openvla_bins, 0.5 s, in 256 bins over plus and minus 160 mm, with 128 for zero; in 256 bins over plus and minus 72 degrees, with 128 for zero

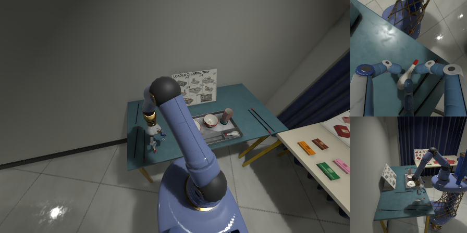R -121 173 783, 12 85 51, -96 24 -18, 32, tips 0 -24 133, 20 12 133, -20 12 133. Base. Camera 1602, 0 -63 -78

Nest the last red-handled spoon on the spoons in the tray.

112 144 138 129 127 126 56 128 128 128 128 128 128 128 128 128 128 128 128
